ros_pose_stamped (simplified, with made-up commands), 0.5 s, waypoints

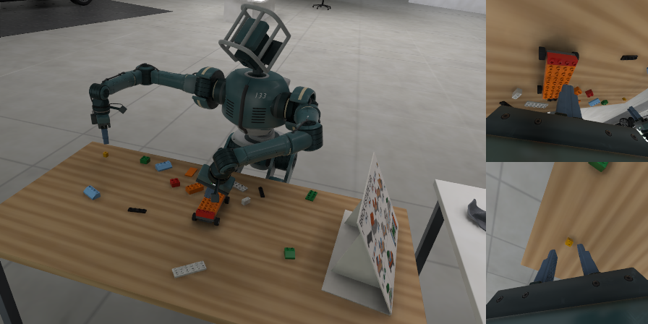R 371 -528 84, 1 1 -100, 66 75 1, 40. L 528 66 112, -28 -40 -87, 25 -91 34, 0. Base. Camera 1407 548 828, -80 -33 -50, -42 90 7
right_pose: {position: {x: 0.3714, y: -0.5281, z: 0.0837}, orientation: {x: 0.352, y: 0.936, z: 0.006, w: 0.001}}
right_gripper: {position: 0.0397}
left_pose: {position: {x: 0.5280, y: 0.0659, z: 0.1118}, orientation: {x: 0.963, y: 0.098, z: -0.162, w: 0.191}}
left_gripper: {position: 0.0000}
base: {forward: 0.0000, left: 0.0000, turn_left: 0.000}

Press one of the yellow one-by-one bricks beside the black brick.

right_gripper: {position: 0.0162}
left_gripper: {position: 0.0006}
